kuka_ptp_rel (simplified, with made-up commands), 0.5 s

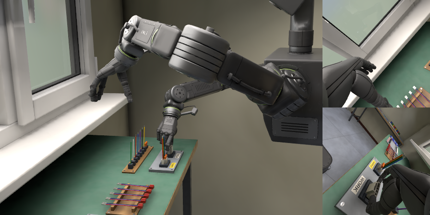R joints 72 43 -86 97 104 -54 -59, 489 -82 31, 11 5 -99, -17 99 3, 18, tips 14 18 91, 14 59 92, 5 37 53, -9 34 48, -18 34 43. L joints 140 60 -122 114 88 -68 53, 509 253 293, 0 0 -100, -100 0 0, 81, tips 13 10 103, 18 -89 104, 3 -90 105, -11 -90 102, -24 -88 86. Torso joints 659. Base. Camera -51 1232 546, 38 -89 -24, -92 -39 -3

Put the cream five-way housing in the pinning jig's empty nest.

R: PTP_REL {A1 -1.20, A2 -0.22, A3 0.02, A4 -0.70, A5 -0.19, A6 0.82, A7 -0.64}
R: GRIP(3.3)
